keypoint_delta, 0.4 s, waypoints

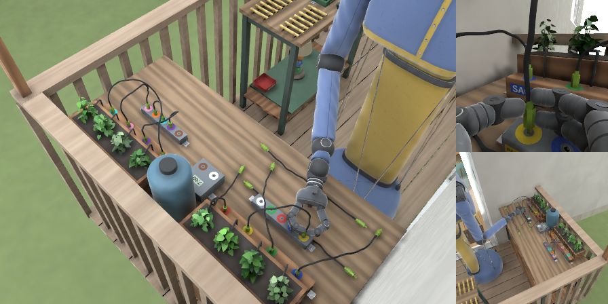R 259 1301 582, -30 10 -95, -95 4 30, 6, tips 0 -19 157, 15 6 160, -15 13 159. Base. Camera 2195, 0 81 58, 100 0 0

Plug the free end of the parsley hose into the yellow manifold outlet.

R500507498494500503505499499t500522486i500481488m500481489 B500500500
